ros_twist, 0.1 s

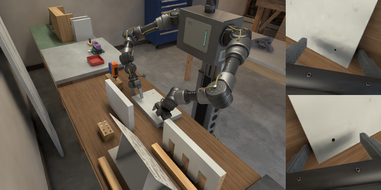R 464 -163 50, 0 47 -88, 0 88 47, 110. L 465 101 50, 0 -47 -88, 0 88 -47, 110. Base. Camera 1054 887 937, -42 -69 -59, -85 52 -1

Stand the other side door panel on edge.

right_twist: {linear: {x: -0.001, y: 0.015, z: 0.001}, angular: {x: 0.00, y: 0.00, z: 0.00}}
right_gripper: {position: 0.110}
left_twist: {linear: {x: 0.001, y: -0.014, z: 0.001}, angular: {x: 0.00, y: 0.00, z: 0.00}}
left_gripper: {position: 0.110}
cmd_vel: {linear: {x: 0.000, y: 0.000}, angular: {z: 0.00}}
